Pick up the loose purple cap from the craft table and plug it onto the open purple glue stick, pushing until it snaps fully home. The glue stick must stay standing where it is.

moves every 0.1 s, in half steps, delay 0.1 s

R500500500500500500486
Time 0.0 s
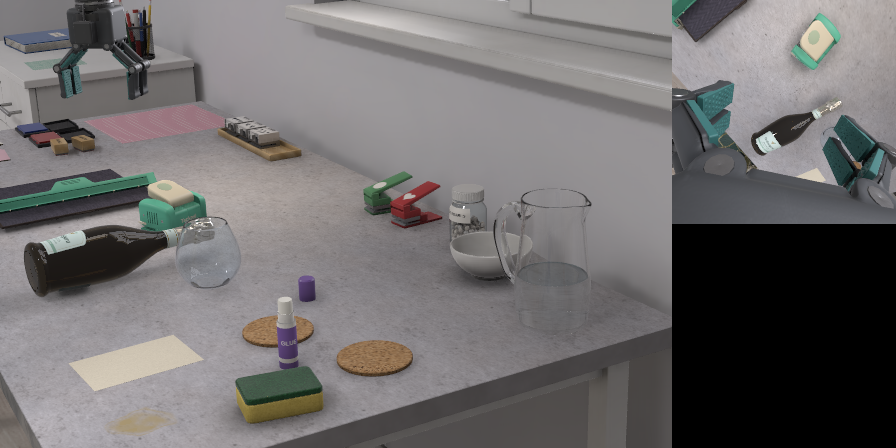C519 R399596705501600500596499471112e374503593

R505500494
R517502483500500500473
R532504472
R547508461500500500483
R560510449
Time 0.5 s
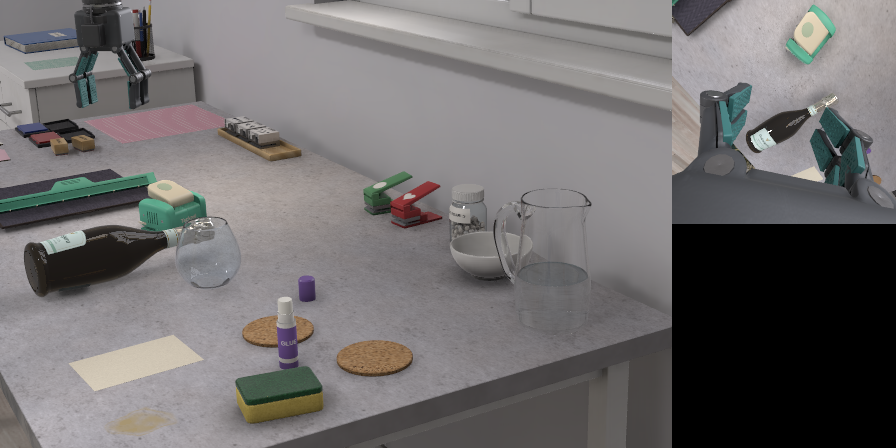C519 R405597700501600500596499471072e378501589

R572512438500500500482
R576514433
R580518432
R580518432
R580520432
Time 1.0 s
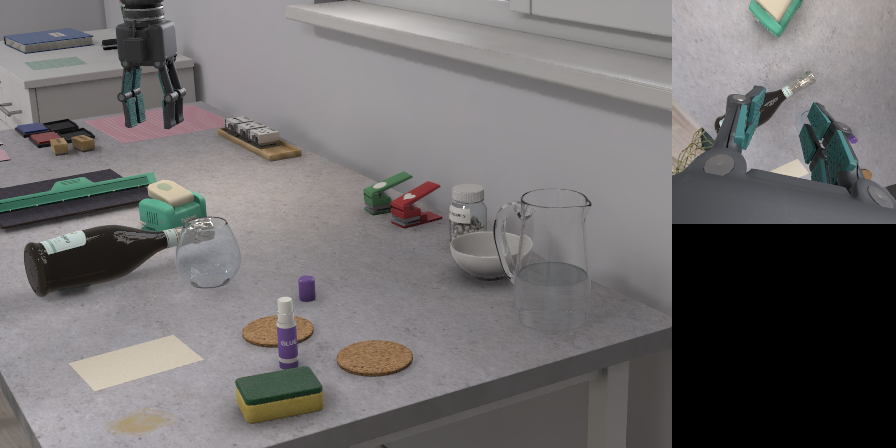C519 R426601682500600500596500471055e390498576

R579520433
R577524435
R577526432
R579526433e549506455
R577530435
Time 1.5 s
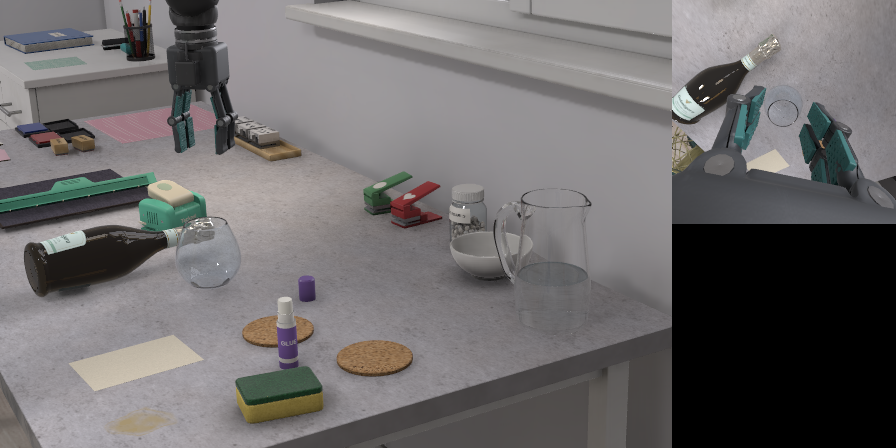C519 R448608663500600500596500471055e403499564

R577534435
R573538436
R570542437
R569550441
R567558444
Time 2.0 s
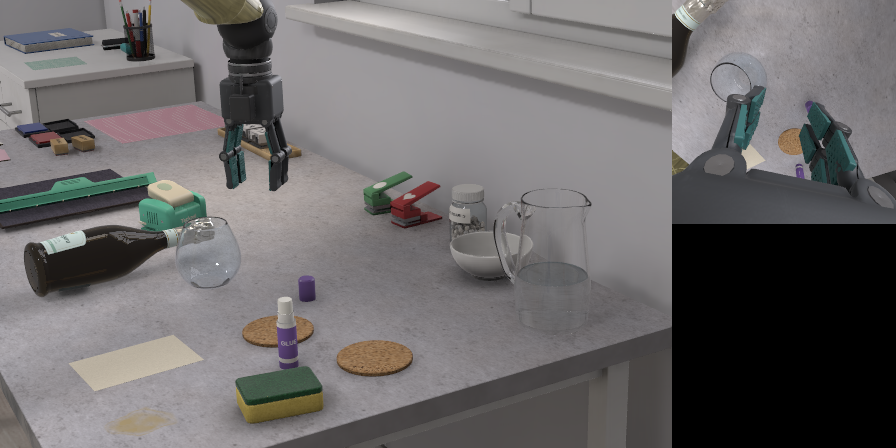C519 R469620646500600500596500471055e415504555

R557564452
R544568461
R528564474
R516554485e526524501
R507538492e519518503
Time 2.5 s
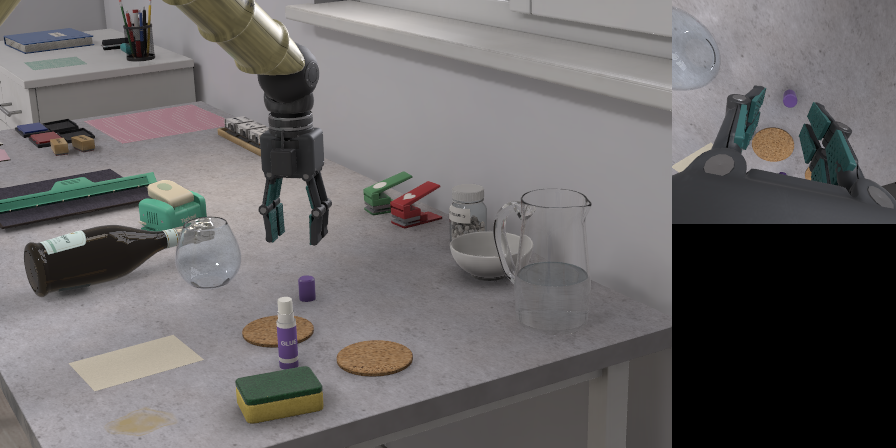C519 R480637637500600500596500471055e425511554

R501520498e507508504
R499508502e503502503
hold
R498500499
hold
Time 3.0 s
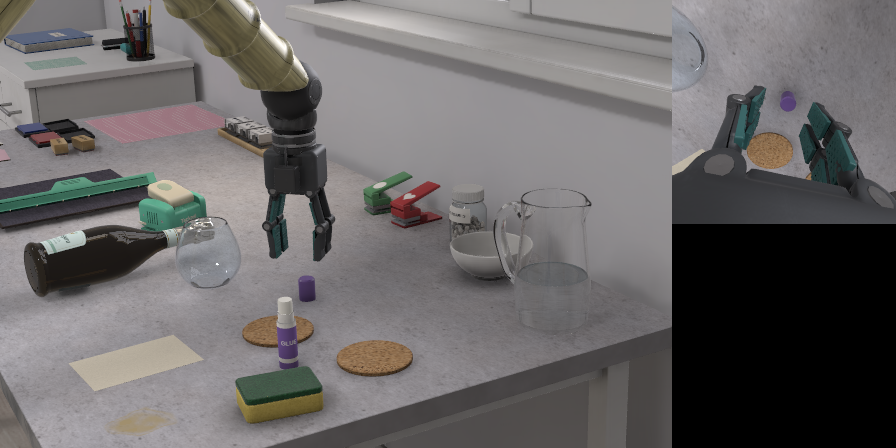C519 R480640636500600500596500471055e427512554

hold
hold
hold
R499498502
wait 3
R501510498
R504522495500500500497
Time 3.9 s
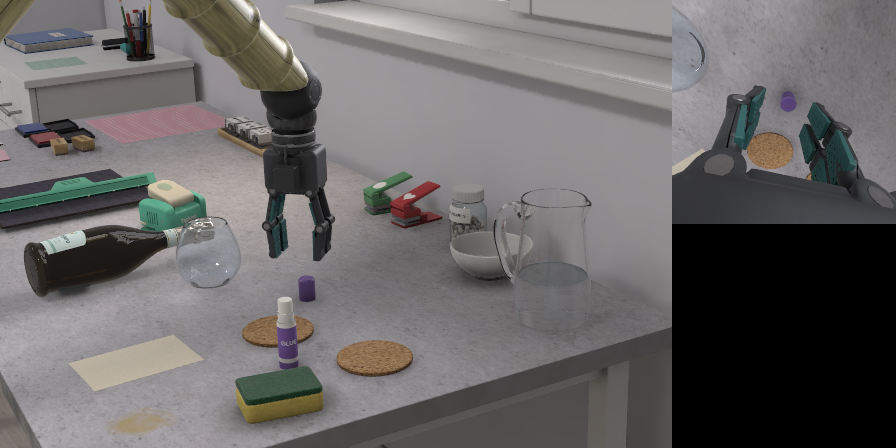C519 R480640636500600500596500471055e427513555

R507538495
R505546497
R503542500
R501532498500500500496
R500520500
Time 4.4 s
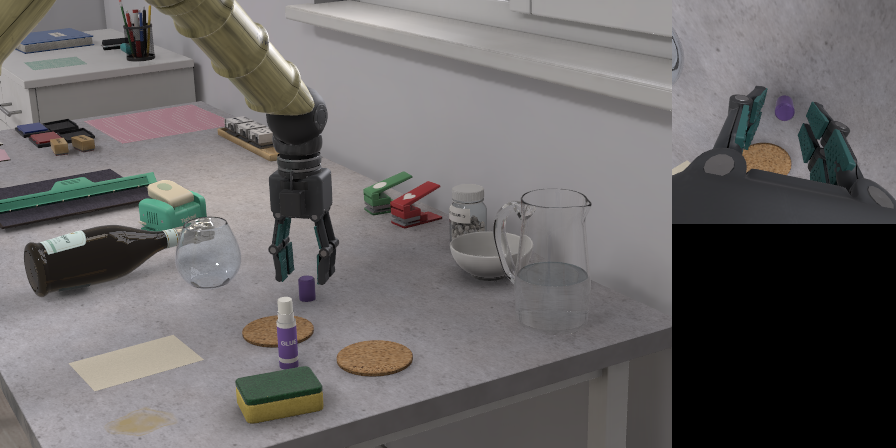C519 R481651636500600499596500471049e430518558

R500510500
hold
hold
R498498499500500500465
hold
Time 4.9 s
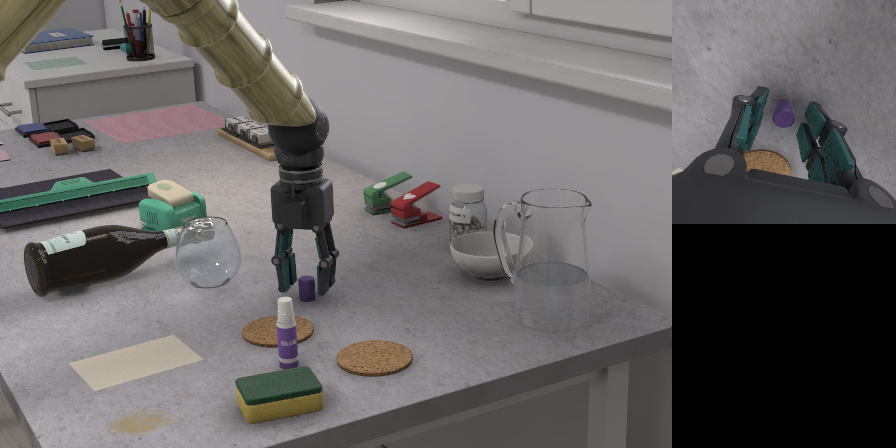C519 R482653635500600500596500471044e431518559

hold
hold
R499500502
hold
hold
hold
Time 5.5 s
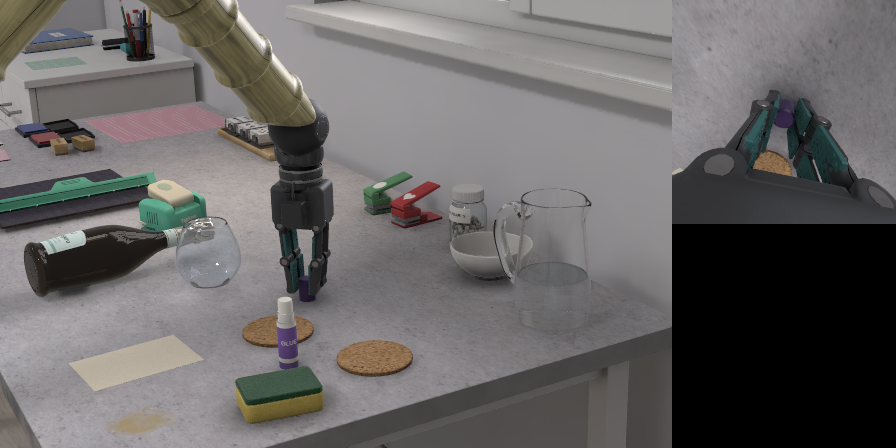C519 R482653636500600500596500471021e431518559

R498488499
R498474499
R498452493
R498436487
R496420470
R495410454500500500500
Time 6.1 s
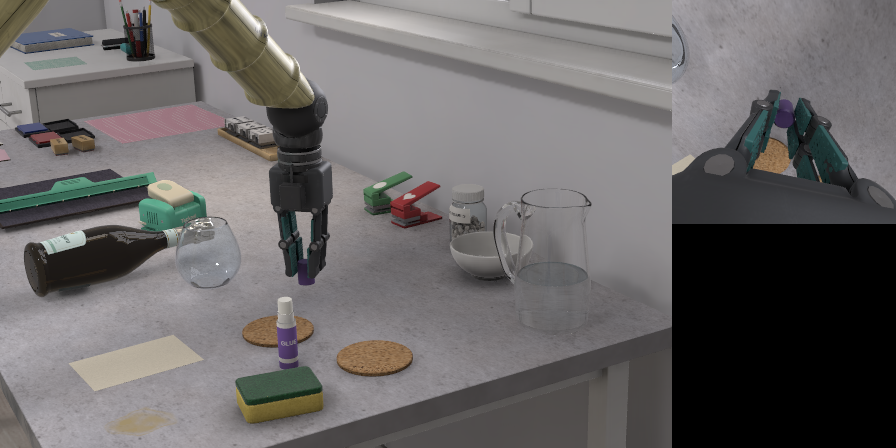C519 R481642633500600500596500471021e427511551

R492420430
R492436411
R492458398e477466407
R491474394e467466424
R490488392e445458463
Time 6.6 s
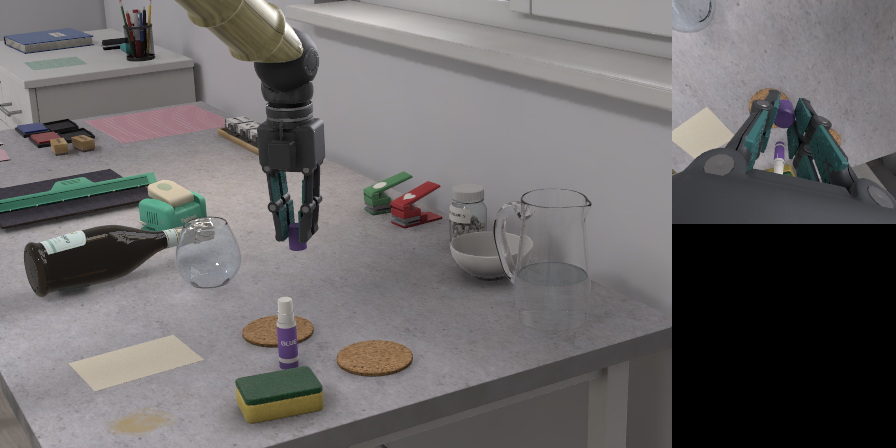C519 R480625611500600501596500471021e419500529

R491496394e435456486
R491504400e436460503
R493508410e444468516
R496510431e460478516
R496508449e474486515
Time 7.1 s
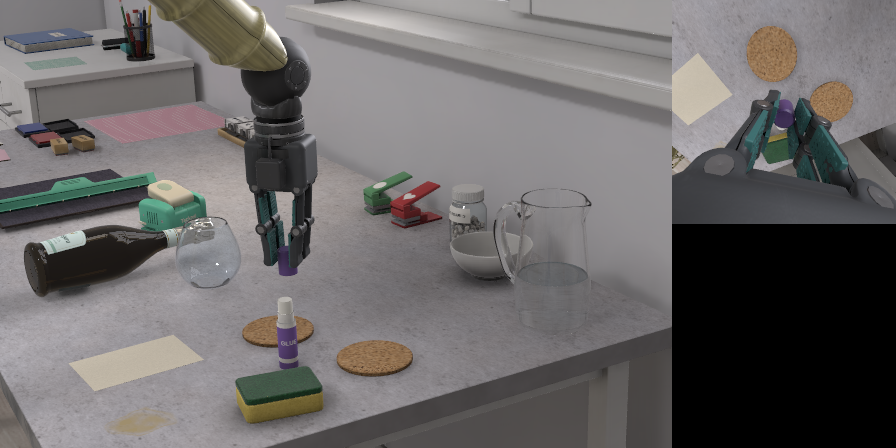C519 R478625584500600501596500471021e404490528

R496506470e483492517
R498504487e487496518
Re494498513
hold
hold
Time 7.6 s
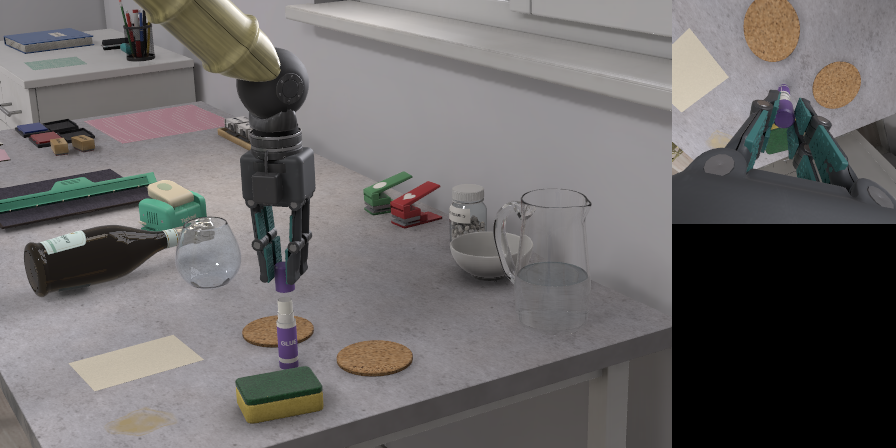C519 R478626579500600500596500471021e401489531

hold
R498504499e496500507
R497508497e496500517
R497512497e495500522
R498514499e498502524
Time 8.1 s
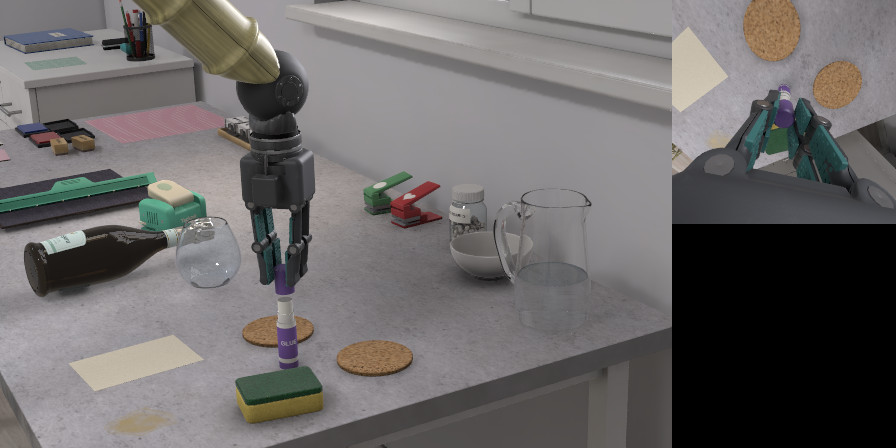C519 R477628579500600500596500471021e401489534

R500516500e499504523
R499516502e499504523
R497516500e500502524
R497516500e500502524
R500516500e500504524
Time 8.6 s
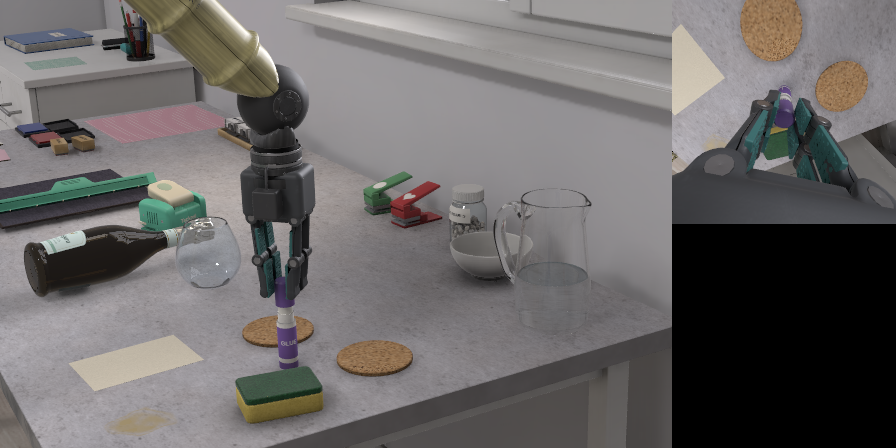C519 R477632578500600500596500471021e401490540

R500516500e500506524
R500516500e502506523
R500516500e501506520
R500514500e504504514
R500510500e505504507
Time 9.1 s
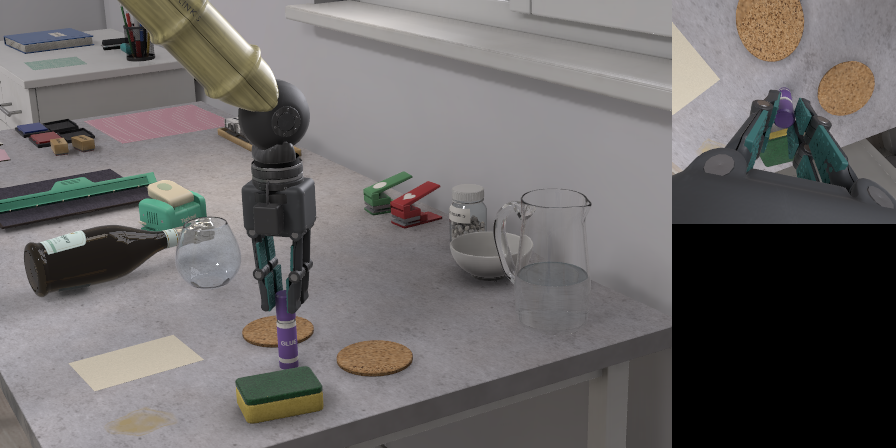C519 R477637579500600500596500471021e401492546

R498512499e506504502
R500516500e507506504
R500518500
R500522500
hold
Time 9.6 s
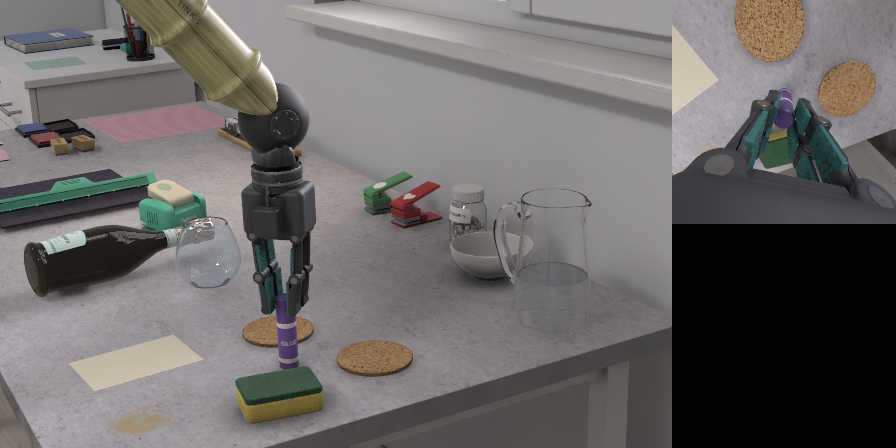C519 R477637579500600500596500471021e402492546

hold
R500514500
R498504499500500500500
R498502499
R500500500500500500534
hold
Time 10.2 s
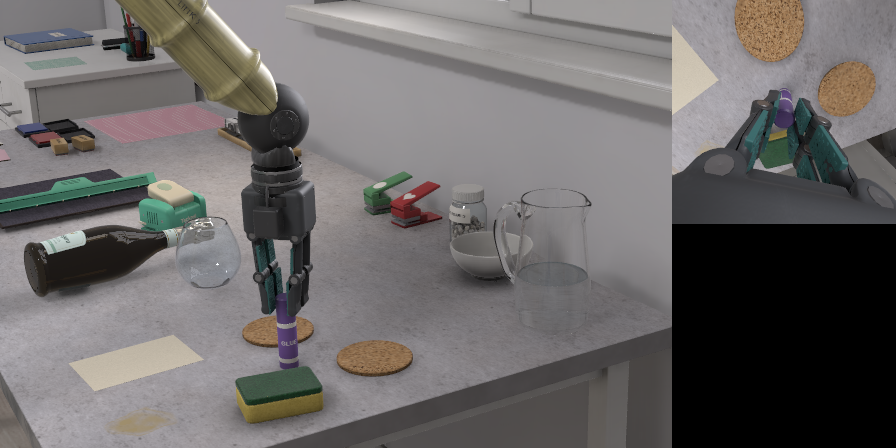C519 R477637578500600500596500471021e401492546

hold
R497498500
hold
hold
R500498500
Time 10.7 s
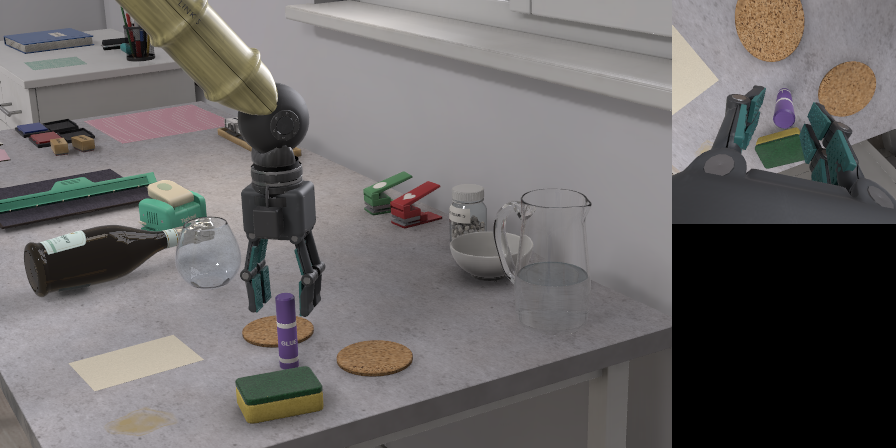C519 R477637579500600500596500471055e401492546

R500488500
R500474500
R498458499e472486502
R498444499e454482523
R499430502e434482546
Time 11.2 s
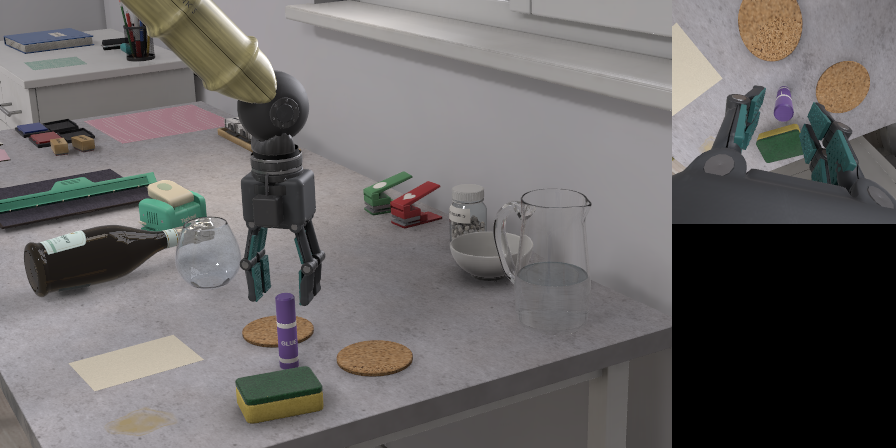C519 R477630578500600500596500471055e395489547

R499420502e425486560
R499426502e433492553
R499440502e450496539
R500460500e469496521
R500476500e486496504
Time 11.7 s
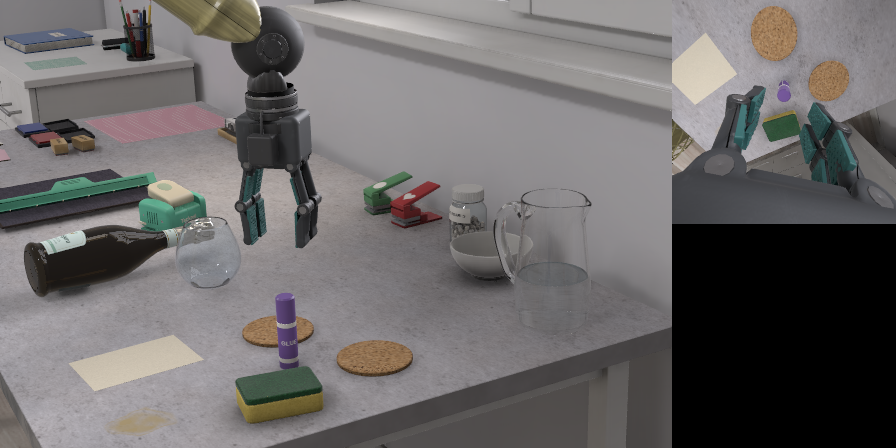C519 R477612579500600500596500471055e379486558

R500488500e496498499
R500494500
hold
hold
hold
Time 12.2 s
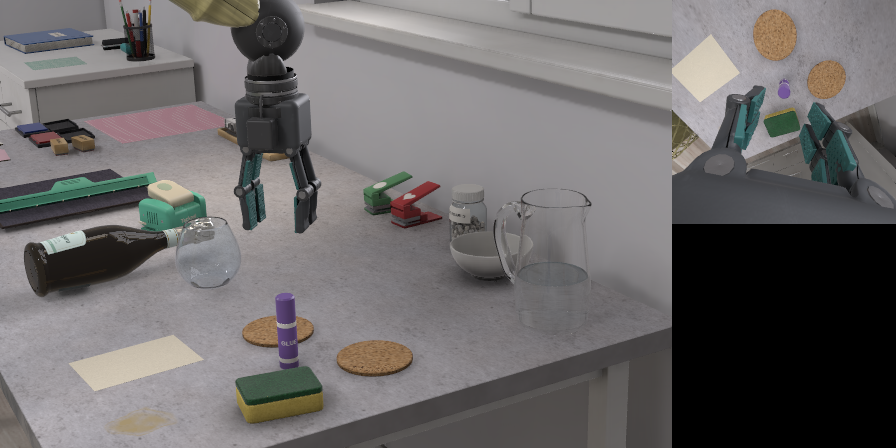C519 R477609579500600500596500471055e378486558

hold
hold
R500502500
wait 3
R498498499
hold
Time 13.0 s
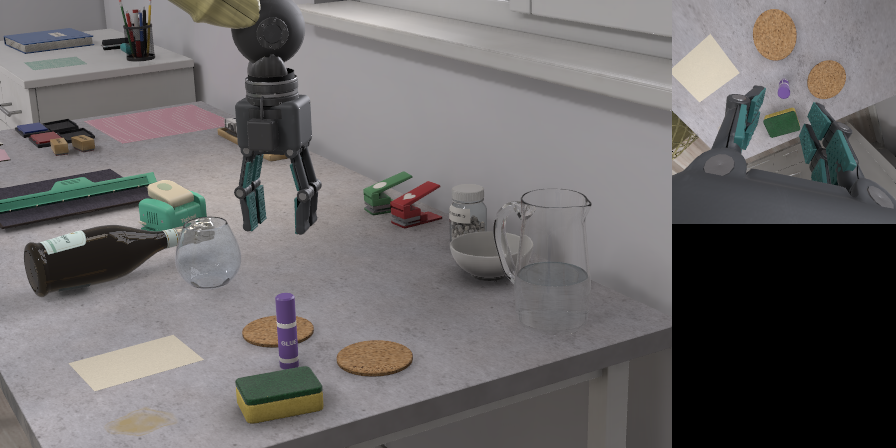C519 R477610578500600500596500471055e379486558

hold
hold
hold
hold
hold
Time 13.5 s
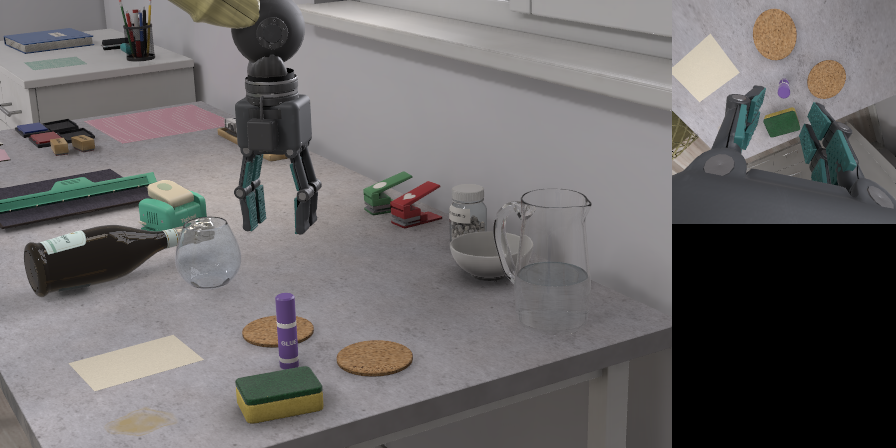C519 R477610578500600500596500471055e379486558

done
